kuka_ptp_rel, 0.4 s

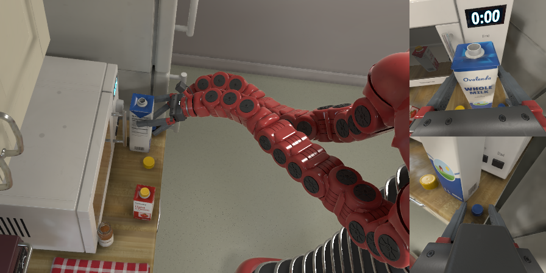R joints 64 13 -16 12 29 -26 -78, 704 -367 15, 71 41 -58, 50 -87 0, 47. L joints -62 26 6 1 -62 -17 -101, 735 -298 174, 92 -1 -40, -1 -100 0, 80. Torso joints 789. Camera 644 564 1280, -8 -58 -81, -99 -5 14

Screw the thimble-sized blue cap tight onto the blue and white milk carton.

R: PTP_REL {A1 0.01, A2 0.09, A3 -0.01, A4 -0.12, A5 0.05, A6 0.07, A7 0.04}
R: GRIP(41.2)
L: PTP_REL {A1 0.31, A2 0.00, A3 -0.17, A4 0.01, A5 -0.05, A6 0.02, A7 0.37}
L: GRIP(73.7)
